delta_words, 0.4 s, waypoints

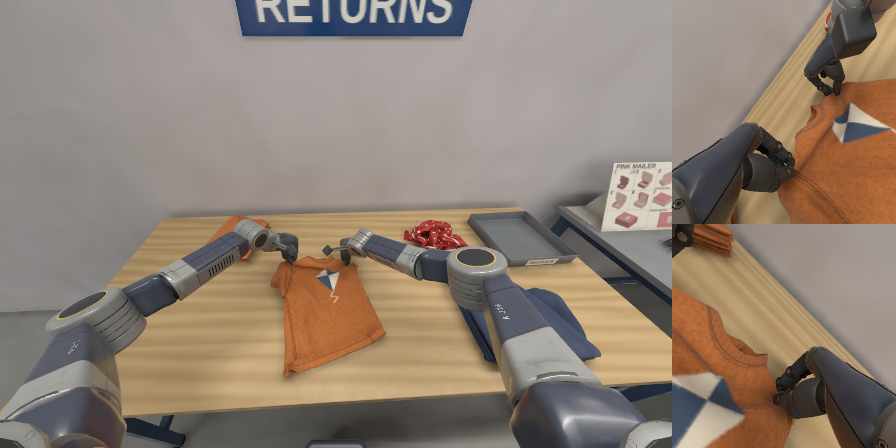R 39 667 567, 0 100 0, -22 0 98, 0, tips 15 37 125, 24 48 125, 6 50 126, -10 41 58, -21 40 53. L -157 603 518, 0 100 0, -43 0 -90, 0, tips 16 -41 125, 25 -50 125, 6 -48 125, -10 -43 56, -22 -42 51. Base. Head 0 40. Camera 1506, 0 65 76, 100 0 0

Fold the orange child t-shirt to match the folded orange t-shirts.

R right 1 up 1 near 1 tipaway 0t506544475i493482490m497478485r499502498l500502498 L up 2 tipaway 0t505459476i493519490m498519487r500500500l501501501 B500500500
